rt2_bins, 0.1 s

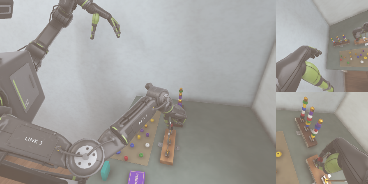R 659 -110 77, -4 17 -98, 99 17 -1, 5, tips 15 32 124, 15 61 125, 7 44 69, -10 41 61, -21 40 56. L 425 141 438, 0 0 -100, -100 0 0, 96, tips 15 12 123, 21 -106 124, 4 -106 125, -13 -107 122, -28 -104 102. Base. Camera 393 -632 544, 19 86 -47, 97 -24 -4

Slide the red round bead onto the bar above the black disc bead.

0 128 128 127 128 128 128 249 129 126 129 128 130 129 128 128 128 128 128 128 128 128 128 128 128 128 128 128 128 0 128 128 128 128 128 128 128 128 128 128 128 128 128 128 128 128 128 128
